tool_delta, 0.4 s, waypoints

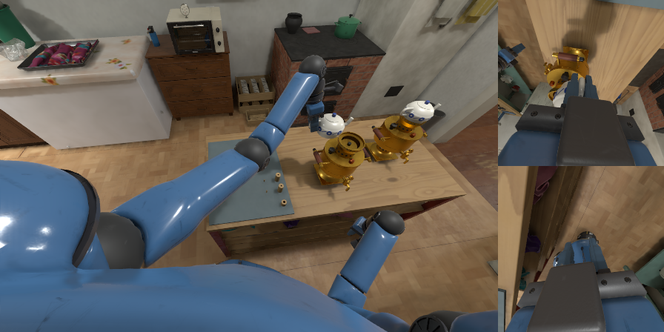R 441 778 181, 5 100 6, 70 1 -72, 32. L 252 494 523, 28 96 -7, -5 9 99, 13. Base. Head 14 56. Camera 792, 0 83 56, 100 0 0

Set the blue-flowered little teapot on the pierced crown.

R500500500 L427457518489500494487 B500500500
